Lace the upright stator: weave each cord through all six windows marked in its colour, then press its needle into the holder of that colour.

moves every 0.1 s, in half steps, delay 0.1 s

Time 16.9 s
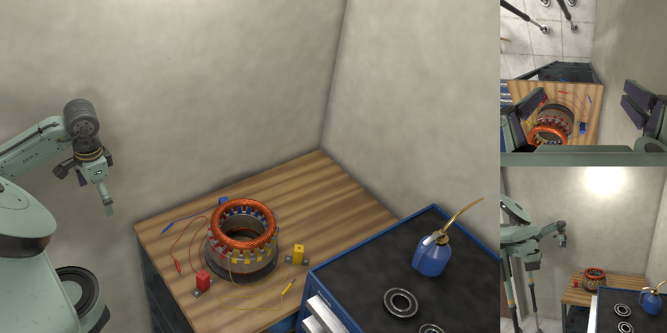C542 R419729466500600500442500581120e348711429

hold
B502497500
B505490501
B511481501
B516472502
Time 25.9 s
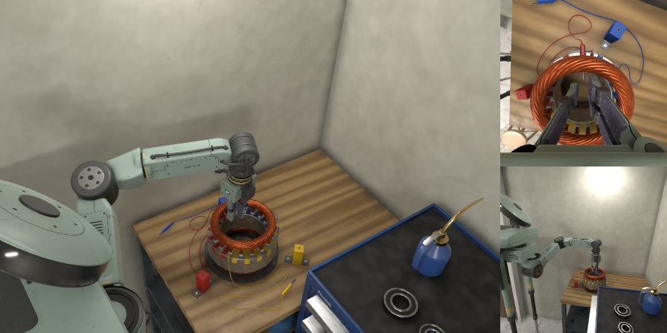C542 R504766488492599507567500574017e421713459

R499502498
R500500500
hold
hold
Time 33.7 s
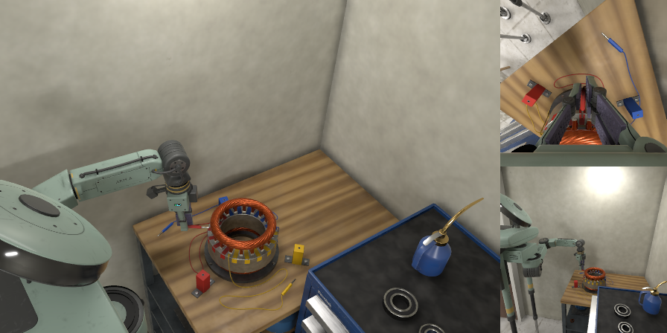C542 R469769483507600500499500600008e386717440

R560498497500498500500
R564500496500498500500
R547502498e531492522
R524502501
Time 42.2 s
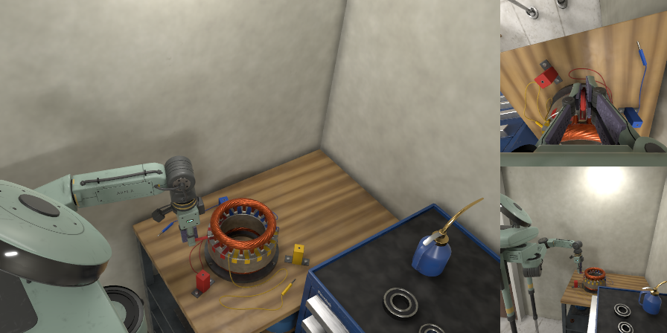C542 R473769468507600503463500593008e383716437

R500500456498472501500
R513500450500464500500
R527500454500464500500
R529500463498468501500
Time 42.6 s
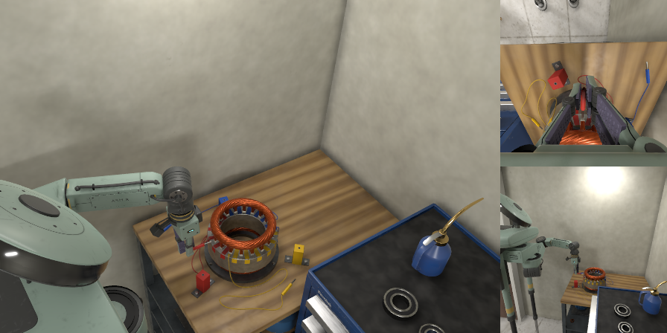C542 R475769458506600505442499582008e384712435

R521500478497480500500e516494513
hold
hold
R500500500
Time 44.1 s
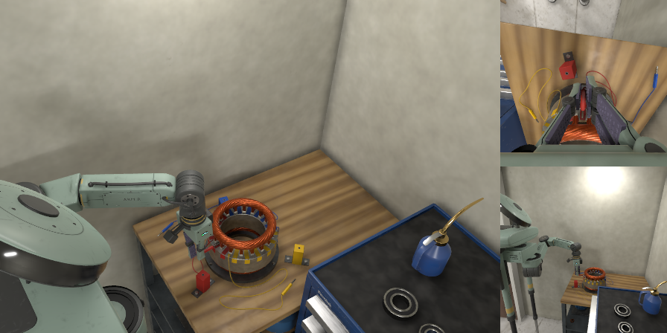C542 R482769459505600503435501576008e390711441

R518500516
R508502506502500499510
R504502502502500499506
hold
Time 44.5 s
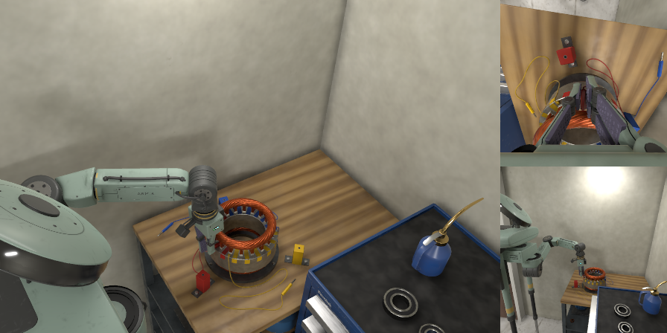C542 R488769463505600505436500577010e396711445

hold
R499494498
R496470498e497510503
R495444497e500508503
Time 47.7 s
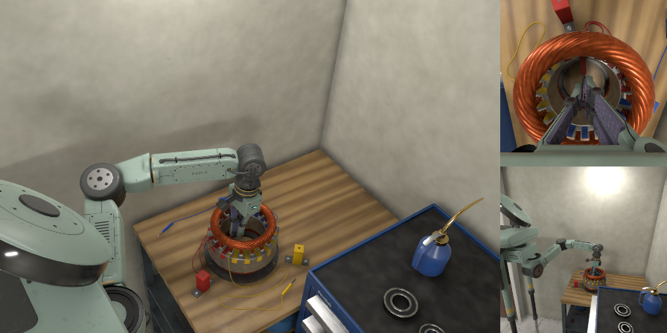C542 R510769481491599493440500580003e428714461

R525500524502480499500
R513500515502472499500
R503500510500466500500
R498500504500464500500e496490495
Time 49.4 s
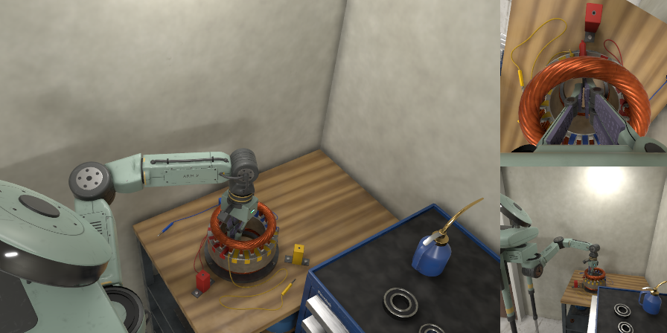C542 R505769472495599492417500555003e420711458

hold
hold
R500494500
R502468506
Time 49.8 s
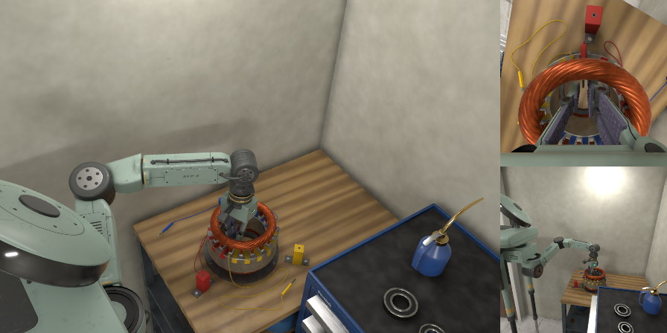C542 R505770472494599491417500555013e420711458

R505442509502500499500
R500432500509498495500
R489436483518498490509
R472458456526498484500e431488469
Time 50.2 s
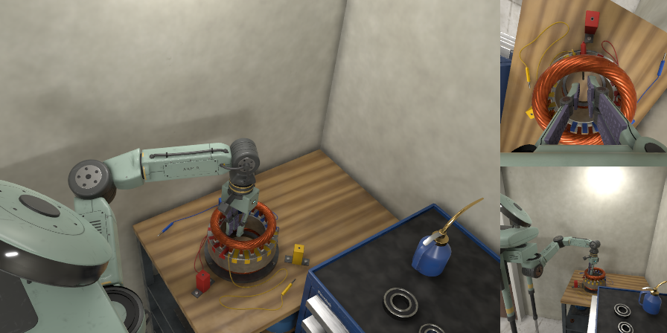C542 R505758473497600495416500555013e418706455

R460480435529498482500e410522473
R453500427530498480500e405534469
R455520429529498479500e409530461
R470556457526498481500
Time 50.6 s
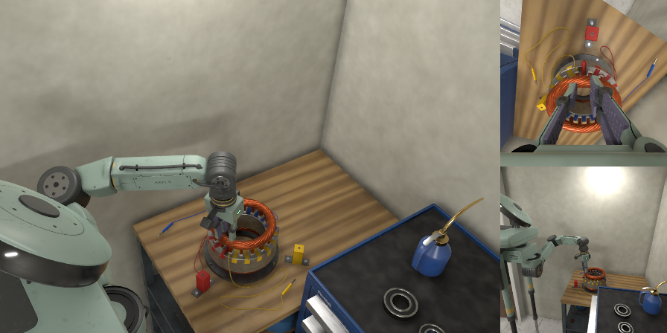C542 R497755460510598517416499554022e399710448

R490582485521498485500
R502562499
R500524500
R500502500500500500500
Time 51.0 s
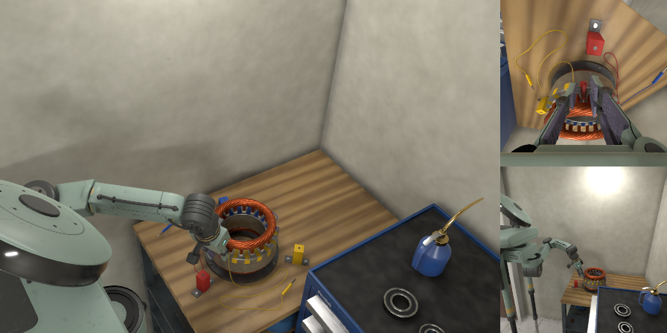C542 R495767456518594529415500553022e394716446

hold
hold
R500512503500504500500
R500524503500506500478
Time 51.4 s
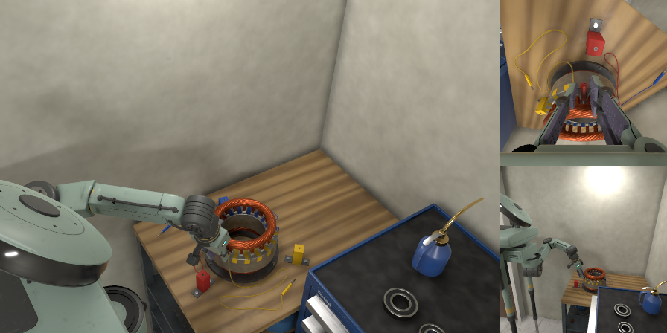C542 R495767456518594530415500553022e394717446

R500522503
hold
hold
R500500500
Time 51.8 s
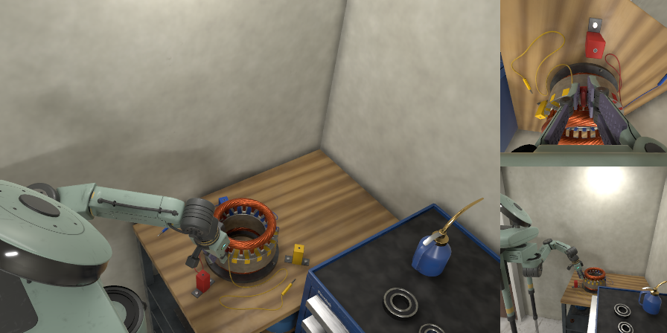C542 R495771456519594529416500555010e393718447

hold
R497500497
R492498484500494500500e496486493
R483496470500488500500
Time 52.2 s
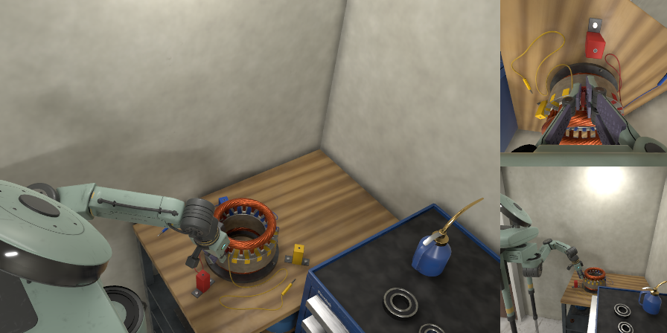C542 R494771456518594529416500554008e393718446

R477496459500490500500
R472494456
R475472463
R484444471497498500500
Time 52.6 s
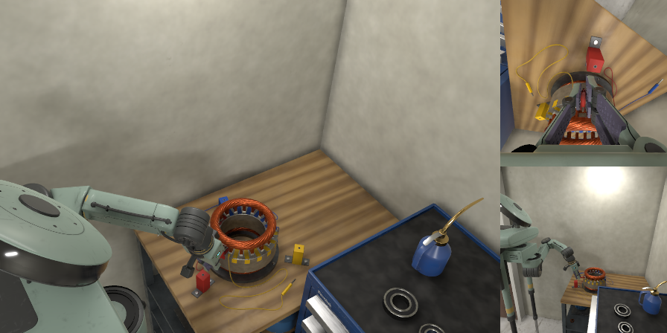C542 R489769448517594530413500550008e389716442

R503410482491490492500e499470486
R521384488485482481500e505466488
R534374488478474474500e512466493
R543374486473468470500e516466497
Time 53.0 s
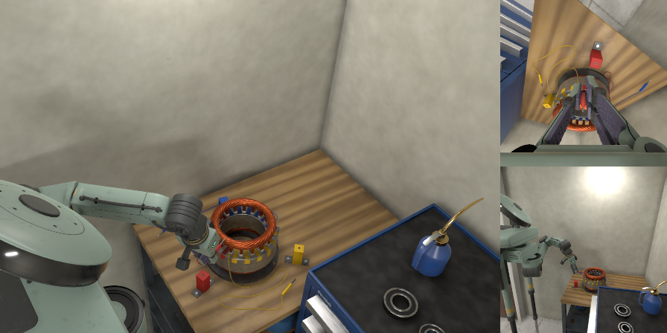C542 R491749444523594526410510541008e390709440

R547372485471464467500e522464498
R549372484469466468500e527468504
R547370482467466470500e541482521
R546372483466466471500e546484524
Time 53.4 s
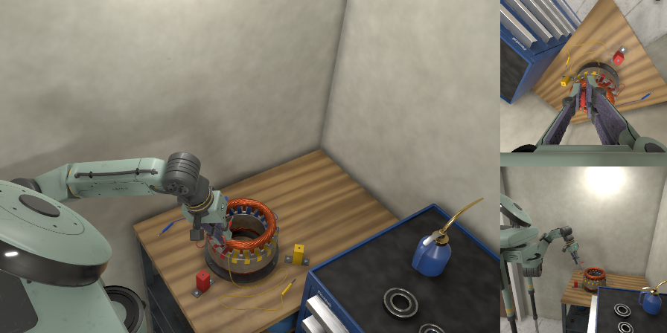C542 R499726441536592515407533517008e393704440

R547372485463466471500e554488531
R547372485462468472500e566492536
R549372484460468473500e571488533
R549372484458468475500e574482527
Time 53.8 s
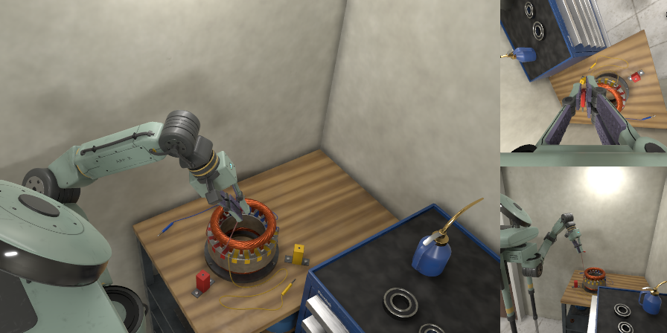C542 R509697437553585502417552481008e408700448

R549370484457468476500e579478523
R547370485455470477500e573470510
R547370485455472480500e572466503
R544378484456474481500e562462493
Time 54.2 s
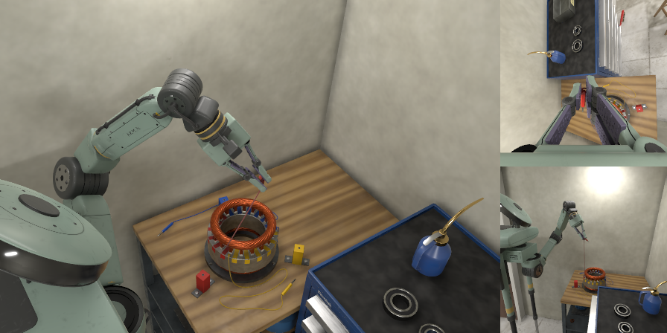C542 R519670434567574490433553448008e423694450

R537402488463480484500
R525436493476486489500e531482493
R513466497486494493500
hold
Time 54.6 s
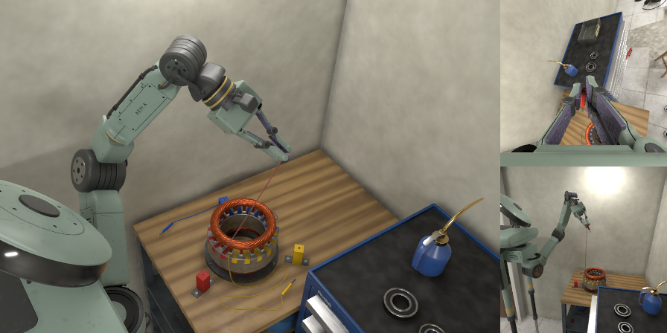C542 R525653431574565483445545429008e431689449

hold
hold
hold
hold
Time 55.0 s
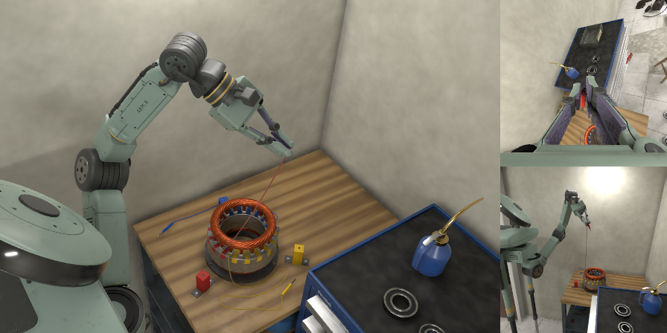C542 R525652431575564483446544428008e431689449

hold
hold
hold
hold
R486526509496496498500
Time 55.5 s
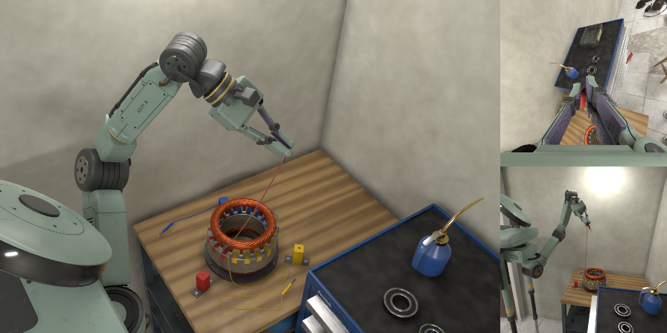C542 R525652431575564483446544428008e431689449

R471554516490494498500
R452582526486494496500
R444598530483494496500
R443604531481494495500e424614524
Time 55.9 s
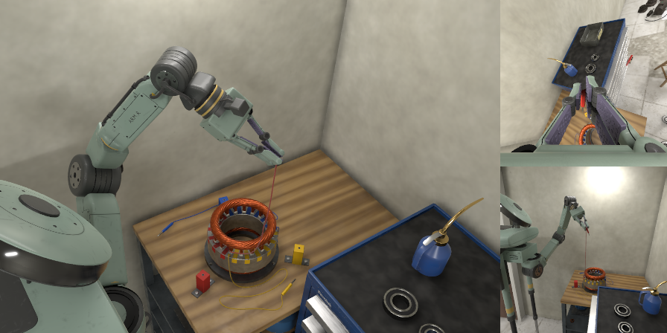C542 R518665435578560482450541423008e419706455

R442604530479494496500
R440606531479494496500
R440608531482494497500
R441608533482494497500
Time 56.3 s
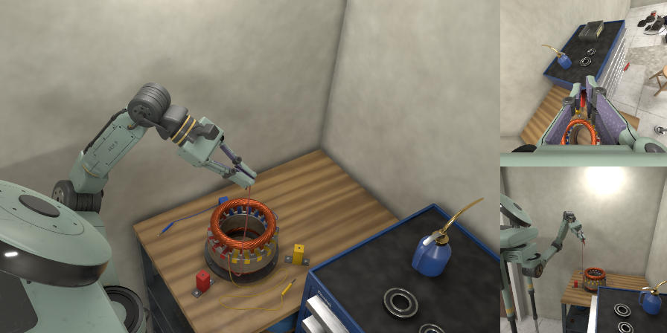C542 R506687441581553477456531416008e404733456

R443606531480494498500e445622470
R440608531480494498500e449624459
R440604531482494497500
R443604531482494497500
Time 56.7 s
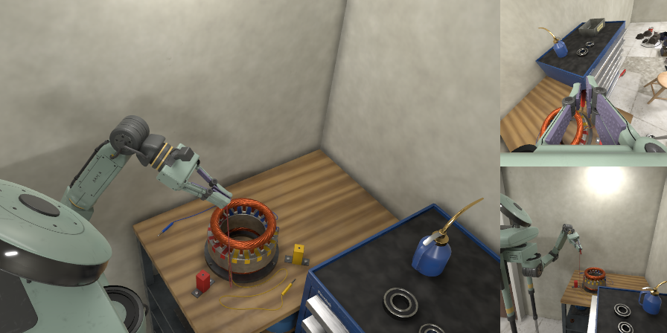C542 R494709448584547474461521410008e394760449

R441608533480494498500
R442606530480496498500
R442606530480496498500
R448608527480496498500
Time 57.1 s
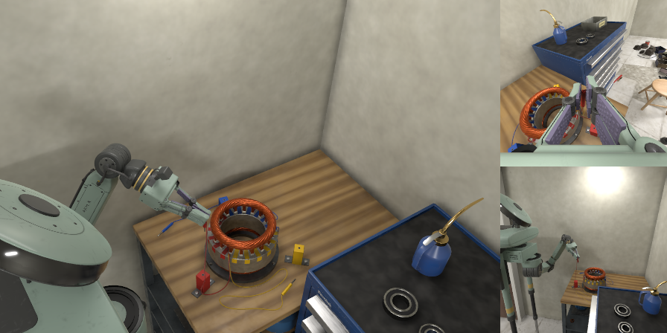C542 R481732454587540471465509407008e393785435

R457608520482496500500e510588430
R492604496484496500500e521584434
R526592471490498500500e534576441
R544562462496500501500
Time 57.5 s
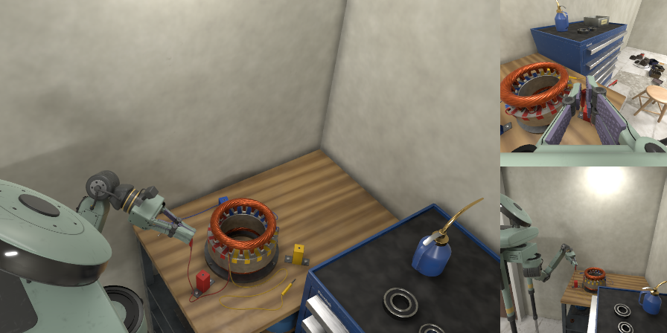C542 R476754455589534469468497405008e398804421

R540536467
R523514481
hold
hold
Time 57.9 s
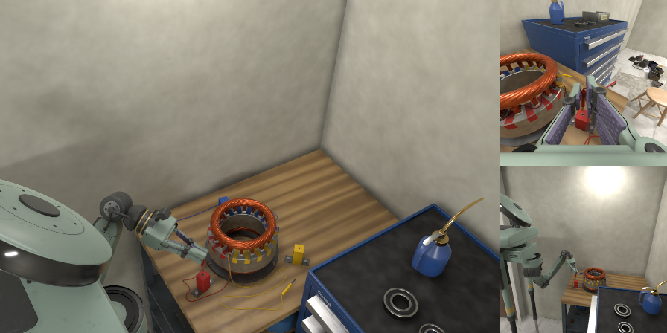C542 R483761450589534469468496405008e402809417

hold
hold
hold
hold
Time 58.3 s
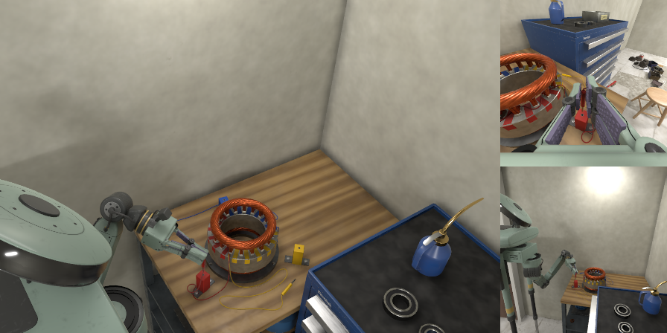C542 R483760450589534469468496405008e402809417

hold
hold
R500508500
R498518501
R497518500
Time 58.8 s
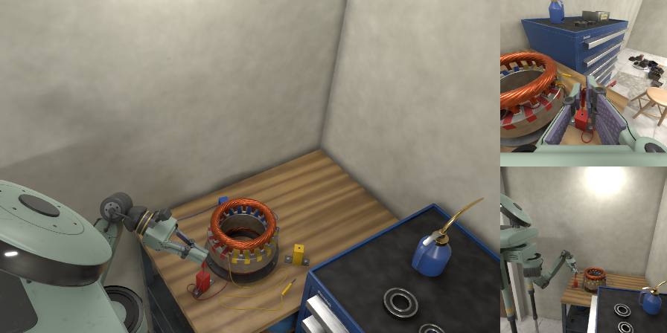C542 R483762450589534469468496405008e403810416

R497512500
R500514500
R500518500
hold
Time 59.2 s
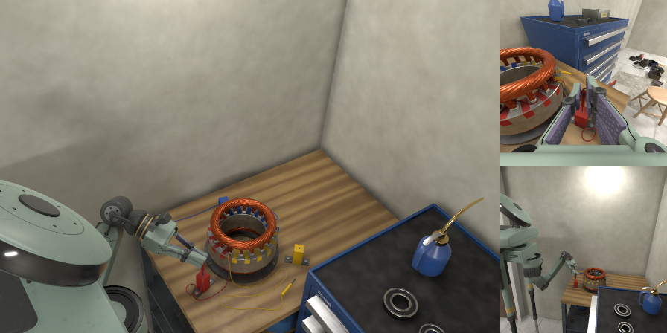C542 R482765450589534469468496405008e404812414

R500504500
hold
hold
R502510499
R502522499
